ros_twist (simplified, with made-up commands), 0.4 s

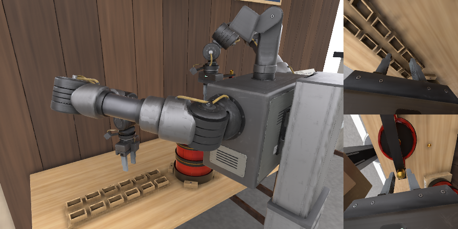R 328 -109 362, 0 0 -100, 98 -18 0, 32. L 466 245 113, 0 0 -100, 41 -91 0, 50. Base. Camera -227 657 631, 68 -65 -35, -69 -72 0

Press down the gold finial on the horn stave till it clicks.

right_twist: {linear: {x: 0.000, y: -0.004, z: 0.046}, angular: {x: 0.00, y: 0.00, z: 0.00}}
right_gripper: {position: 0.032}
left_twist: {linear: {x: 0.000, y: 0.000, z: 0.000}, angular: {x: 0.00, y: 0.00, z: 0.00}}
left_gripper: {position: 0.050}
cmd_vel: {linear: {x: 0.000, y: 0.000}, angular: {z: 0.000}}
